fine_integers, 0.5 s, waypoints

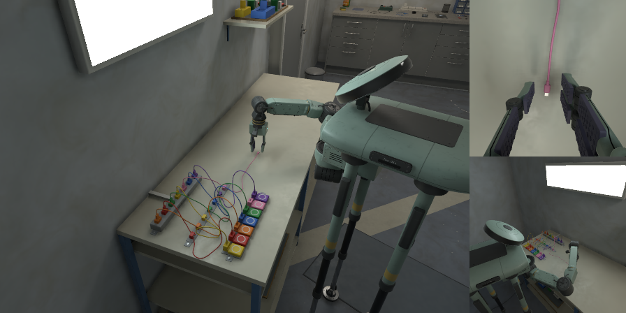R 639 -68 902, 0 0 -100, 93 36 0, 39. Base. Camera -147 1064 1810, 52 -63 -57, -77 -64 -1
63851,-6757,90200,17770,25897,-21,3852,0,0,0

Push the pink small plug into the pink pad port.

64017,-6931,87796,18876,25089,70,1950,0,0,0
